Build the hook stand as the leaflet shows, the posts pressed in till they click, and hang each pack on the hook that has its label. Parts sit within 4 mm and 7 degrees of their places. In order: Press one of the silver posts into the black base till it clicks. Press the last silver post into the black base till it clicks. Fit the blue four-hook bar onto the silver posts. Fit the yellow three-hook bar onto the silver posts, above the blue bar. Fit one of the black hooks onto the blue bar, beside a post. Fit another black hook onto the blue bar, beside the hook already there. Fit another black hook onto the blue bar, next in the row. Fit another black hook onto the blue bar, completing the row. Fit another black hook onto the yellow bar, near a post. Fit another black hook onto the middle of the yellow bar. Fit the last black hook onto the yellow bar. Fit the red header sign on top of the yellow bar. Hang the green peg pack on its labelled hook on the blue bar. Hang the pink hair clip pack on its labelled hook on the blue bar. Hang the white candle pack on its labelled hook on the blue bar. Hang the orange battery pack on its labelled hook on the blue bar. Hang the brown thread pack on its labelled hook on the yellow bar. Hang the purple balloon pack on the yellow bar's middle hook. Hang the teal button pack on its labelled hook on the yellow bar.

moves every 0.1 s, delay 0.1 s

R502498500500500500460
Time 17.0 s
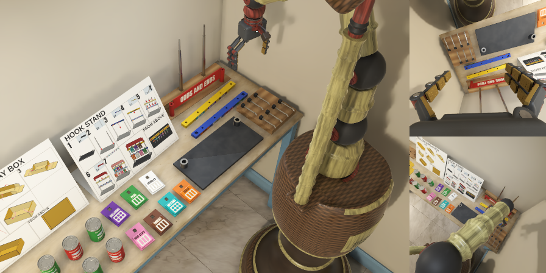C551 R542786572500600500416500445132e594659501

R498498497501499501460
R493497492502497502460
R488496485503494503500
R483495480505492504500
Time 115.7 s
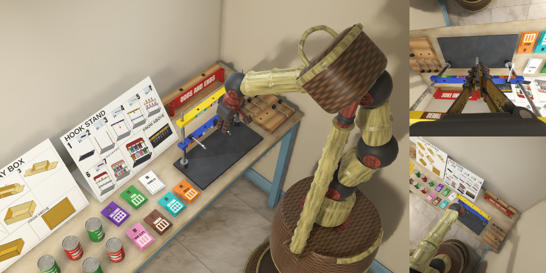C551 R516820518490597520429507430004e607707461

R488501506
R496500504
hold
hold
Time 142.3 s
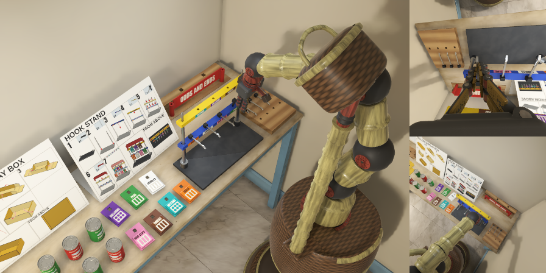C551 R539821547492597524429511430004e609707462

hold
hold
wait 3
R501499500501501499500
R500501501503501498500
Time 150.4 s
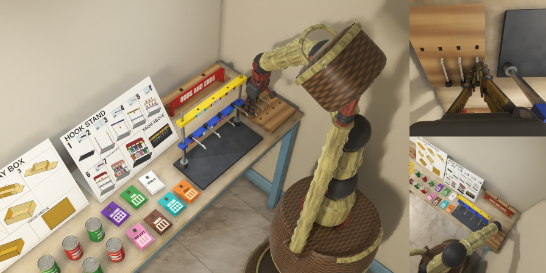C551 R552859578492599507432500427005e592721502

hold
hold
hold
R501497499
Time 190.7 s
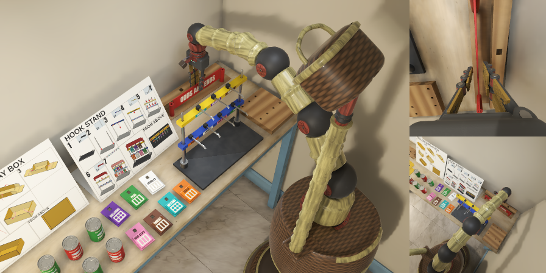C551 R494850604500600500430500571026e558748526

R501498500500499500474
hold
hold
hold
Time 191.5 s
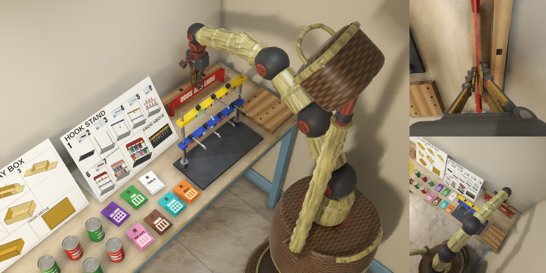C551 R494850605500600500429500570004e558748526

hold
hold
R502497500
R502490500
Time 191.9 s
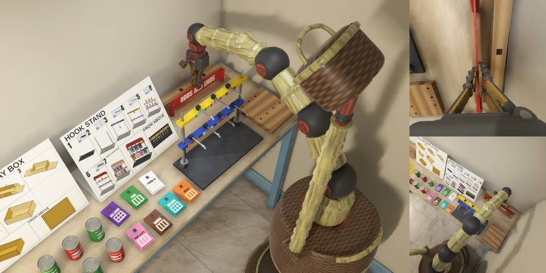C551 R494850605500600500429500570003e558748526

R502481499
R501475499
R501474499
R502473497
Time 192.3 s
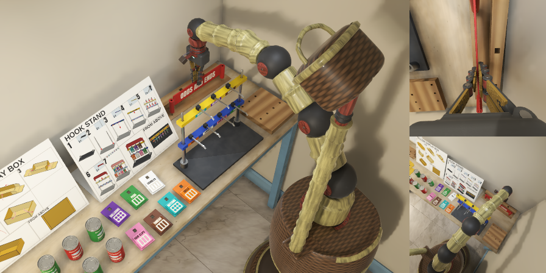C551 R494843604500600500429500570003e559746525

R504472494
R509468484
R513463474499499500500
R516459466
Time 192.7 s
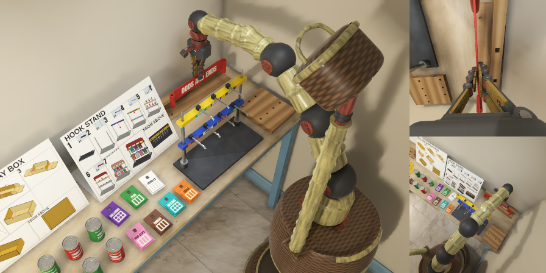C551 R497829598500600500429500570003e563736518

R517459464
R514459464
R511458464499501499500
R507457463
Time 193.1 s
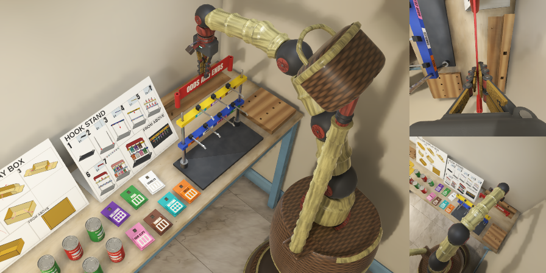C551 R502812583500600500429500570003e572724505

R504456463
R501456463
R501456463
R501457463499499500500
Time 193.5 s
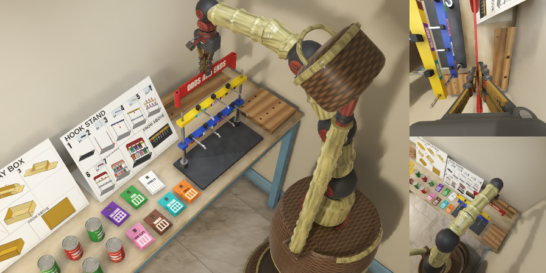C551 R503794568500600500429500570003e578715493

R501457463
R501456463
R501457463
R501462467
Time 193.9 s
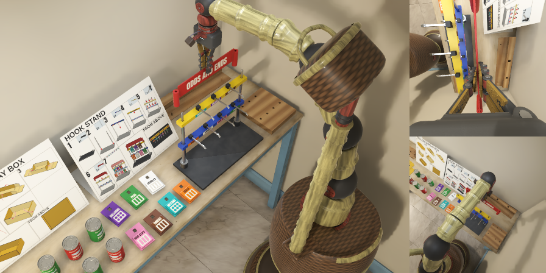C551 R503779554500600500428500570003e582711486

R500467472
R500475480
R501483487
R502491493
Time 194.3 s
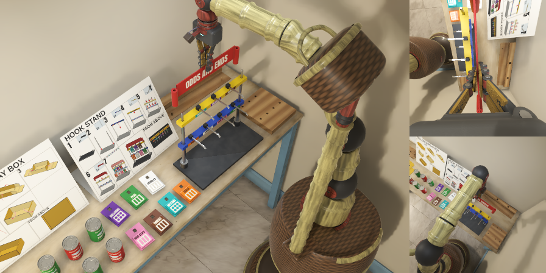C551 R503767543501600500428501570003e586708479

hold
hold
R501498500
hold
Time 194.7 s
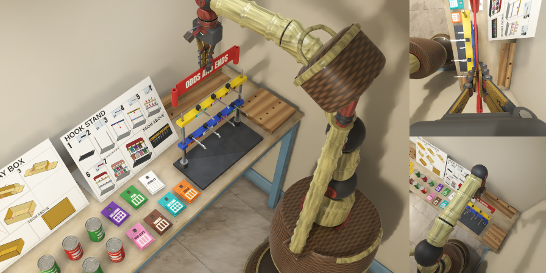C551 R503766542501600500428501570003e586708479

hold
hold
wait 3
R507499495
R512500490
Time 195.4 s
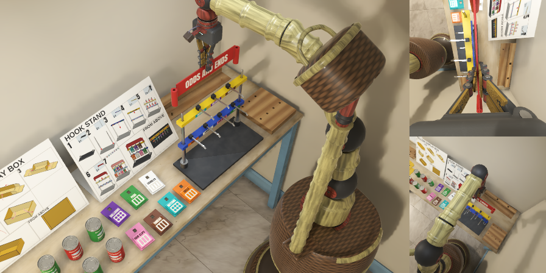C551 R503766542501600499428501570003e586708478

R515499486
R515499486501500500500
R511502490
R507505494
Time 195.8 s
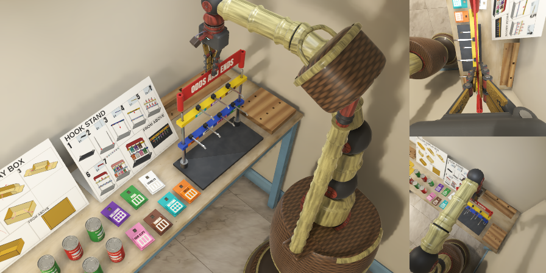C551 R509767536500600501428500570003e592706473

hold
hold
hold
hold
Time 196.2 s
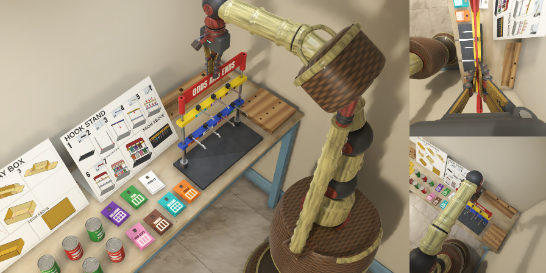C551 R509769536501600500428500570003e593706473

hold
hold
R502500500
R502501500
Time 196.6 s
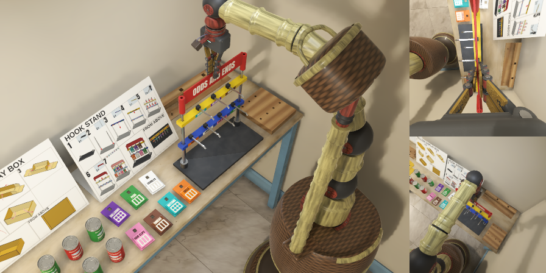C551 R509769536501600500428500570003e593706473

R502502499
R502501499
R501501499
R501501500
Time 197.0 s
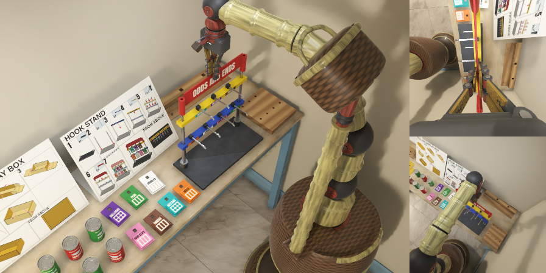C551 R509770536501600500428500570003e593706473

R502502500
R502503500
R502503500
R502503500
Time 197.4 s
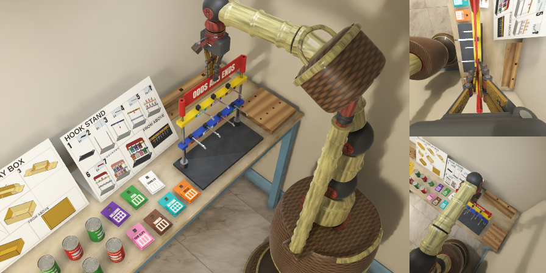C551 R509772536501600500428500570003e593706473

R502503500
R502504499
R501504499
R501504500
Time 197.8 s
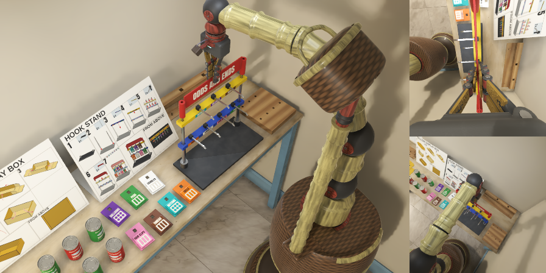C551 R509774536501600500428500570003e593706473

R501504500
R502504500
R502503499
R502503499
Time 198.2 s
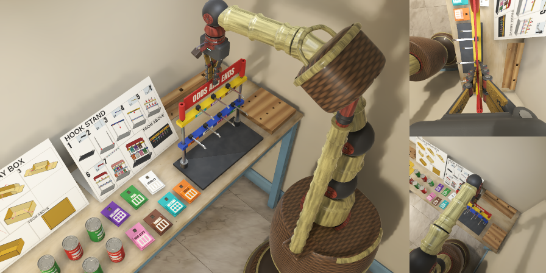C551 R509777536501600500428500570003e593706473

R502503500
R502503500
R501503500
R501503500
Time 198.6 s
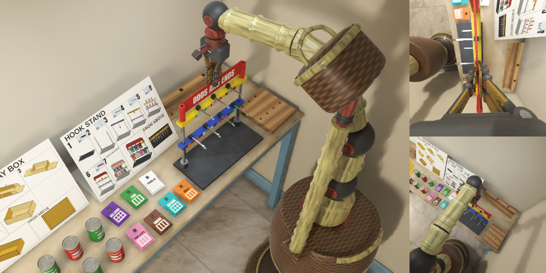C551 R509779536501600500428500570003e593706473

R502502499
hold
hold
hold
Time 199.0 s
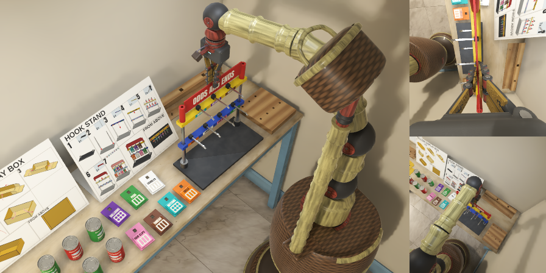C551 R509780536500600500428500570003e593706473

R501500500500500500510
hold
hold
hold
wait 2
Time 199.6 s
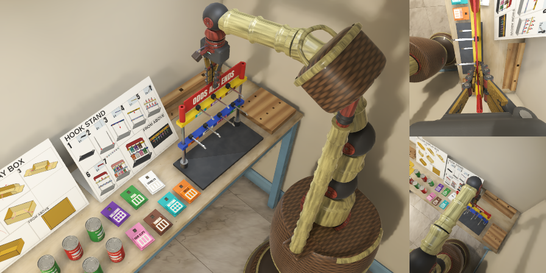C551 R509780536501600500428500570013e593706473

hold
hold
R502497500
R502492500
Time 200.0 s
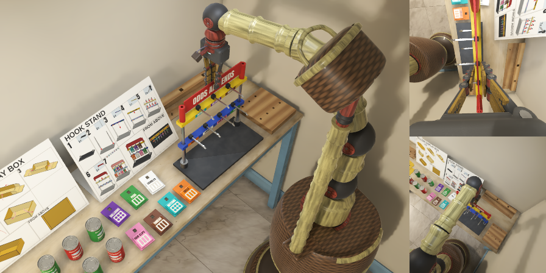C551 R509780536501600500428500570016e593706473

R502486500
R502481499
R501480499
R501483499
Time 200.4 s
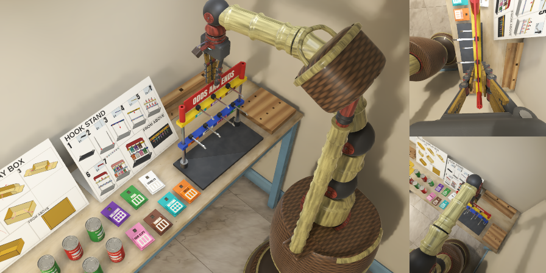C551 R509774536500600500428500570016e593706473

R501488500
R502493500
hold
hold
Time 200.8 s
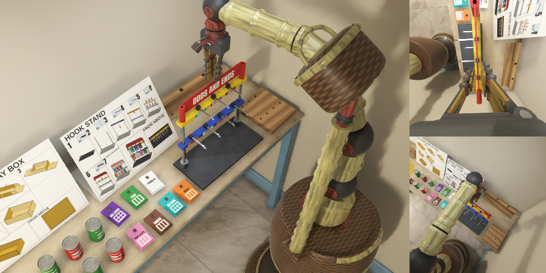C551 R509771536501600500428500570016e593706473

hold
B500501500
B498504500
B496509500
B495515500
